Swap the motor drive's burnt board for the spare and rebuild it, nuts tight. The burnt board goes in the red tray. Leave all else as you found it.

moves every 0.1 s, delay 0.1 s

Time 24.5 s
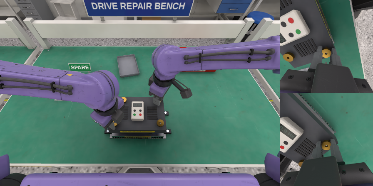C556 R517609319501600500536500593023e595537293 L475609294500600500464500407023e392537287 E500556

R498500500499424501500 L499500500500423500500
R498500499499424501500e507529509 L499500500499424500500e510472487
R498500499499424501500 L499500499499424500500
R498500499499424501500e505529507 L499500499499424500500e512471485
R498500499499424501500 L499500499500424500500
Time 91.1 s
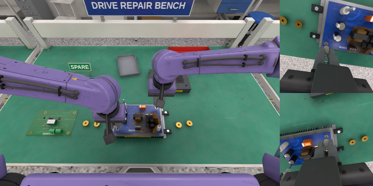C556 R517609319500600500600500499014e595536293 L475610294500600500600500500014e395530284 E500556

R509457500e508484484 L495456505e490489481
R521468502e516492483 L488466513e487497483
R540482504e531503477 L475480526e479509486
R556495506e542514472 L463490540e474519487
R561515506e545525473 L453499550e471525488
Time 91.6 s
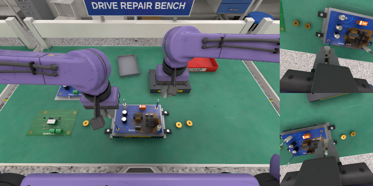C556 R528597321499600500600501499014e604534285 L469597301501600500600499499014e388530277 E500556

R556535505e540532478 L449506555e474528490
R539556503e527534490 L451522551
R522569501e514534502 L457540544
R509572500e504530510 L470558530
R503566500e500527512 L483570517
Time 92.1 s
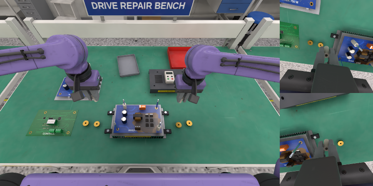C556 R543618322500600500600500499014e614546281 L451606320501600499600499500014e380542276 E500556

R501551499e499521510 L493571507
R500536499e498515508 L498565502
R500523499e499510505 L500550499
R500516499 L500536499
R500510500 L500524499
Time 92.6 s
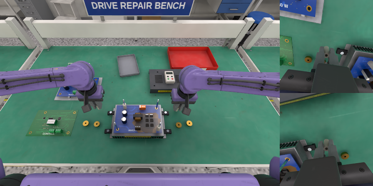C556 R543633322500600500600500499014e614553284 L449630322500600500600500500014e380551280 E500556

R500505500 L501516500
L501510499
hold
hold
hold
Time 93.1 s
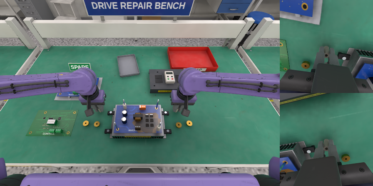C556 R543634322500600500600500499014e614553285 L449634322500600500600500499014e380553282 E500556

hold
R500500500500500500518 L500500500500500500518
hold
hold
hold
R500496500 L500497500
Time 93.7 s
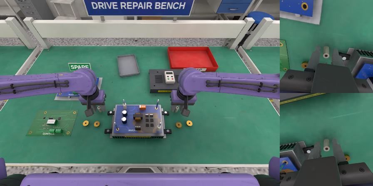C556 R543634322500600500600500499032e614553285 L449634322500600500600500499032e380553282 E500556

R500489500 L500491500
R500475500 L500478500
R500458500 L500463500
R499443499e502478488 L500448500e497482488
R498432497e501475486 L501436499e498479487
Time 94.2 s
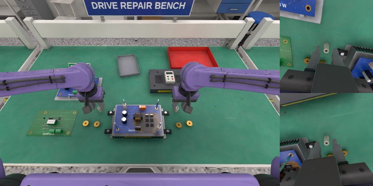C556 R543623322500600500600500499032e614548282 L449624322500600500600500500032e380549279 E500556

R490431489e497472488 L509433499
R479438477e491469492 L521436498
R467453464e484468498 L538449497
R457472453e478469505 L554466495
R452487447e472471510 L563481495
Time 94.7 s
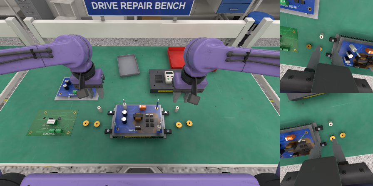C556 R534600312500600501600500499032e611536279 L459601321500600500600500500032e386537281 E500556

R452496447e468473513 L565492494
R458500453e469477512 L556498495
R468501464e474483509 L543500496
R479501476e483489506 L527501498
Re491495503
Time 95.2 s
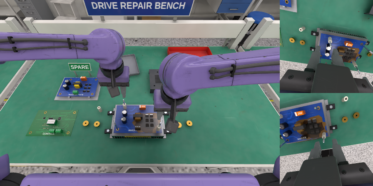C556 R518599295500600501600500500032e600527283 L480599319500600500600500499032e403530290 E500556

L506500500
hold
hold
hold
R500507500 L500507500
R500516500 L500516500
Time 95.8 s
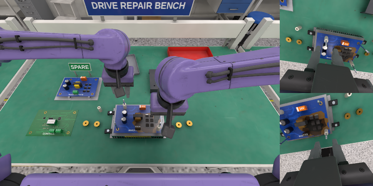C556 R517599294500600500600500499032e599527284 L481599319500600500600500499032e404530291 E500556

R500531500e495511513 L500531500
R499542500e493516518 L500543499
R499547500e492519520 L500548499
R500545500e492518518 L500546499
R500536499e493515514 L500536499
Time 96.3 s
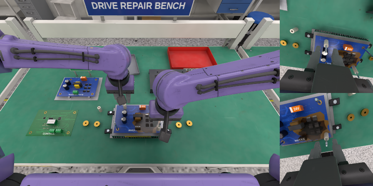C556 R517613294500600500600500499032e596532290 L481613319500600500600500499032e405536295 E500556

R500526499e495510510 L500526499
R500515499e497507506 L500515499
R500507500500500500477 L500507500500500500477
R500503500
hold
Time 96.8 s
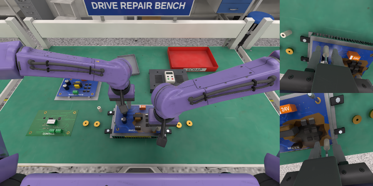C556 R517622294500600500600500500014e595535293 L481622319500600500600500499014e405539297 E500556

hold
R500499500 L500500500
R500494500 L500494500
R500485500 L500485500
R500472500 L500471500
R500460500e508485484 L500460500e496484489
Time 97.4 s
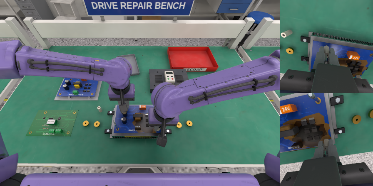C556 R517619294500600500600500500014e596533291 L481619319500600500600500499014e405537295 E500556

R500452500e508483482 L500452499e496482487
R501450500e508484481 L499450500e496482486
R505455503e510487481 L495455500e493483485
R511464507e514493481 L487464500e488488484
R526477516e524505481 L470477499e474498479
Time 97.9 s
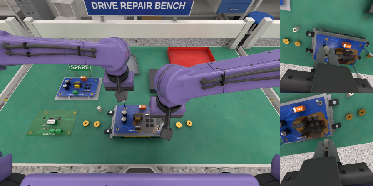C556 R518601295500600500600500500014e600528283 L480601319500600500600500500014e402530290 E500556

R541488524e534517479 L452488498e460508473
R554496533e542527475 L437496498e449517466
R561500537e542531473 L428500498e446524460
R565504539e538534473 L424504497500500501500e447530456
R565510538e533534475 L424510497e451536455
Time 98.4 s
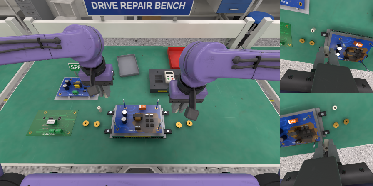C556 R536597306499600500600501500014e616537273 L459597319501600500600499499014e383537276 E500556

R557527534e526534481 L434527497
R546544527e518533489 L448545498
R529561518e512533498 L467562499
R516570509 L483570500
R507569503 L493568499
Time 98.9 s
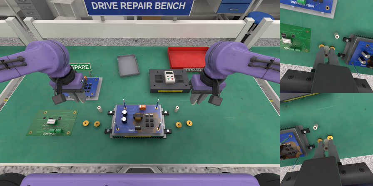C556 R555611317500600499600500500014e623551269 L437611318500600500600500499014e371552266 E500556

R502561500 L498559499
R500546499 L499544498
R499532499 L500531499
R500521499 L500521500
R500515499 L500515500
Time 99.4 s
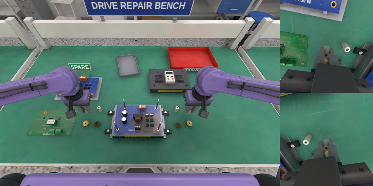C556 R556631318500600500600500500014e623556272 L436631318500600500600500499014e372556268 E500556

R500510499 L500509500
R500505500
hold
hold
R500500500500500500518 L500501500500500500518
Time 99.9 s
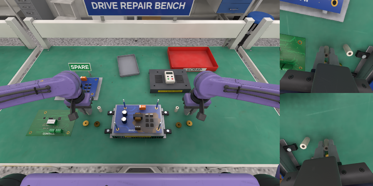C556 R556634318500600500600500500014e623557273 L436634318500600500600500499014e372557269 E500556

hold
hold
R500500500
R500499500 L500498500
R500493500 L500493500
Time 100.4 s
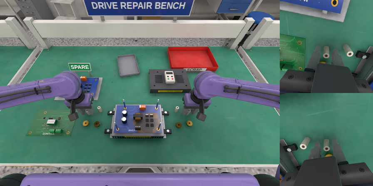C556 R556634318500600500600500500032e623557272 L436634318500600500600500499032e372557269 E500556

R500484500 L500485500
R500467500e502493493 L499469501
R500450500e502488491 L497456505
R499436499e501482490 L490452517e501491496
R495429499e498475492 L482458532500500500519
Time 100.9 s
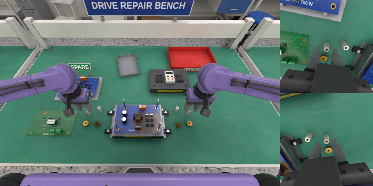C556 R556620318500600500600500499032e624553270 L435622320500600501600500499032e371554267 E500556

R483431496e490469501 L473472547
R467439492500500500519e481464511 L466485558
R449457488e471461523 L463495564
R435475484e460462533 L462499565
R427489481e452464538 L465501560
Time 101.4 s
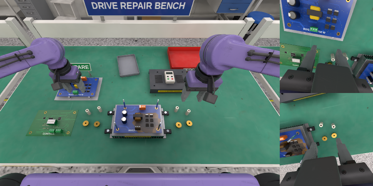C556 R542598315500600501600500499051e616539274 L422615342501600500600499499051e375551273 E500556

R423496480499500500500e445467539 L470503552
R422500480e439470538 L479507537
R422501480e435475534 L487511522
R425501480e435479529 L493510510
R431501481e438484523 L497507504
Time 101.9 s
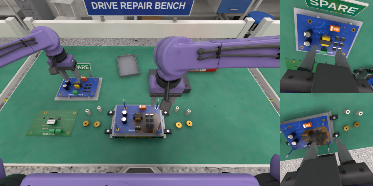C556 R512597307501600500600499499051e592527289 L414618356500600500600500499051e380552280 E500556

R445501485e450490516 L499503501
R461501490
R478501495
hold
hold
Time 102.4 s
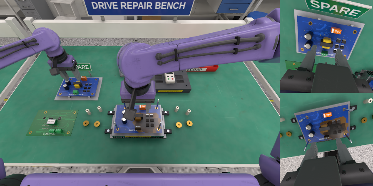C556 R496597303501600500600499499051e577524293 L414618356500600501600500499051e380552280 E500556

hold
hold
R500504499503500500500
R500508499506500500500
R500517499513500500500
R500525499519500500500e490491496
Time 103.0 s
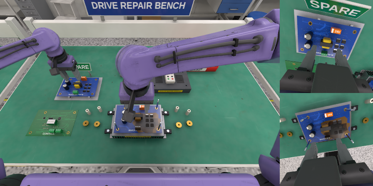C556 R496599303500600504600500499051e577523292 L414618356500600501600500499051e379552280 E500556

R500533499525500500500e481487494
R500537498528499500500e471484493
R499536499526499501500e465485492
R500533501522499501500e463489494 L500501500
R500530505514499501500e470497500 L500507500
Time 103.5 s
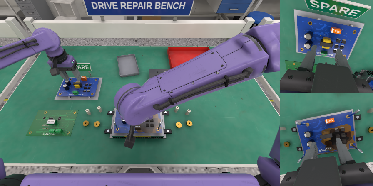C556 R496612303501593537600500499051e565518290 L414618356500600501600500499051e379552280 E500556

R500526508e479504505 L500515500
R500522509e487508508 L500526500499500500500
R501517508501500500500e493508508 L500533499
R501510505 L500532499
R500505502500500500469 L501525499
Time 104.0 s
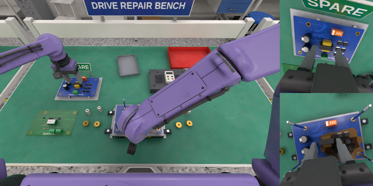C556 R496622305500589545600500500051e559520292 L414627356500600500600500499051e380555282 E500556

L501515499
hold
hold
R500499500 L500500500500500500469
R500493500
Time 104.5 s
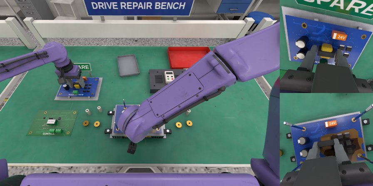C556 R496623306500589545600500500039e559520293 L414632356500600500600500499051e380557282 E500556

R500485500
R500475500 L500493500
R500469499e516489488 L500484500
R500464499e518489488 L500468500
R500462499e519490487 L501453500
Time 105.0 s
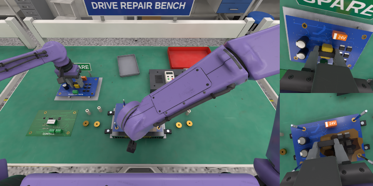C556 R496615306500589545600500500039e564516289 L414629356500600500600500499040e380555281 E500556

R500461500e518489486 L503437499
R501462501e518491486 L507430496
R505465506e521494488 L520433487
R512471514e526499492 L535444478
R524480530e536508497 L550463469
